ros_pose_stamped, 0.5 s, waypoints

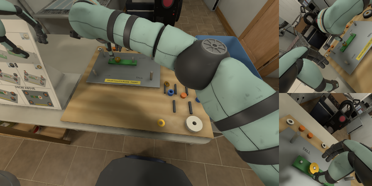R 603 178 91, 0 0 -100, 98 -18 0, 38, tips 12 14 105, 17 65 105, 3 65 105. L 418 299 245, 0 0 -100, -98 17 0, 42, tips 12 -12 104, 17 -66 105, 3 -67 105. Base. Head 7 42. Camera 223 13 393, 51 9 -85, 12 -99 -3
right_pose: {position: {x: 0.6028, y: 0.1778, z: 0.0908}, orientation: {x: 0.767, y: 0.642, z: 0.000, w: 0.001}}
right_gripper: {position: 0.0382}
right_thumb: {thumb_x: 0.0125, thumb_y: 0.0139, thumb_z: 0.1048}
right_index: {index_x: 0.0175, index_y: 0.0646, index_z: 0.1051}
right_middle: {middle_x: 0.0031, middle_y: 0.0648, middle_z: 0.1050}
left_pose: {position: {x: 0.4180, y: 0.2986, z: 0.2452}, orientation: {x: 0.642, y: -0.766, z: -0.001, w: 0.001}}
left_gripper: {position: 0.0422}
left_thumb: {thumb_x: 0.0122, thumb_y: -0.0118, thumb_z: 0.1043}
left_index: {index_x: 0.0174, index_y: -0.0663, index_z: 0.1053}
left_middle: {middle_x: 0.0031, middle_y: -0.0668, middle_z: 0.1054}
base: {forward: 0.0000, left: 0.0000, turn_left: 0.000}
head: {pan: 0.127, tilt: 0.730}

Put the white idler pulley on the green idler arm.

right_pose: {position: {x: 0.5977, y: 0.1775, z: 0.1457}, orientation: {x: 0.767, y: 0.642, z: 0.013, w: 0.010}}
right_gripper: {position: 0.0387}
right_thumb: {thumb_x: 0.0125, thumb_y: 0.0134, thumb_z: 0.1045}
right_index: {index_x: 0.0173, index_y: 0.0652, index_z: 0.1050}
right_middle: {middle_x: 0.0032, middle_y: 0.0649, middle_z: 0.1055}
left_pose: {position: {x: 0.4167, y: 0.2986, z: 0.2827}, orientation: {x: 0.642, y: -0.766, z: 0.001, w: -0.002}}
left_gripper: {position: 0.0424}
left_thumb: {thumb_x: 0.0123, thumb_y: -0.0116, thumb_z: 0.1043}
left_index: {index_x: 0.0173, index_y: -0.0656, index_z: 0.1052}
